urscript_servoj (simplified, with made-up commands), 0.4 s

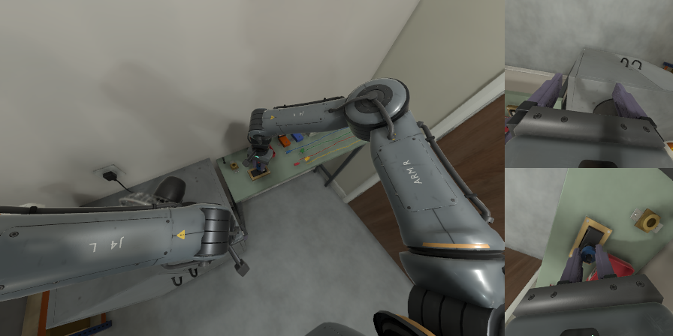R joints 103 24 -134 78 -54 19 -162, 574 -237 60, 0 0 -100, 80 60 0, 27. L joints 126 -1 -127 123 -41 12 -152, 321 6 136, 0 0 -100, 0 100 0, 94. Torso joints 496. Camera 221 -30 716, 47 -23 -85, -44 -90 0
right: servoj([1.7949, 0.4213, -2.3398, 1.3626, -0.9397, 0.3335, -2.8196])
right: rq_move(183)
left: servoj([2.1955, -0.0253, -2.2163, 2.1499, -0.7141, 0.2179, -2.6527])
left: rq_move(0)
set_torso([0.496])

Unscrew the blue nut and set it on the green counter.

right: servoj([1.8573, 0.5060, -2.2722, 1.4225, -1.0470, 0.3272, -2.5604])
right: rq_move(255)
left: servoj([2.1953, -0.0261, -2.2153, 2.1498, -0.7141, 0.2179, -2.6516])
